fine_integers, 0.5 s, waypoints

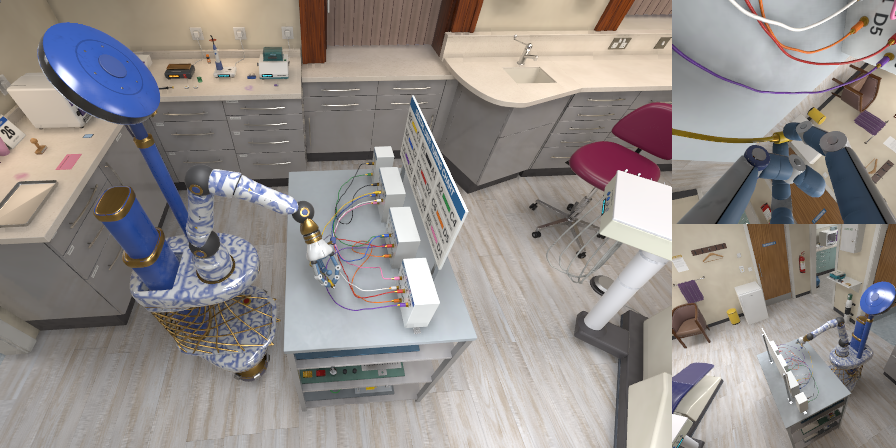R 531 -224 1017, 32 -63 -71, 33 -62 71, 18, tips 0 29 102, 11 2 146, -11 2 146. Base. Camera 496 -793 1968, 6 65 -75, 100 -7 2
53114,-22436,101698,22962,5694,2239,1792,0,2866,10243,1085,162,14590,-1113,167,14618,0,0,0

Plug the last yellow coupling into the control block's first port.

59613,-9769,104884,20739,12379,5064,290,0,2858,10251,-508,-76,13799,388,69,13936,-9,-3,2
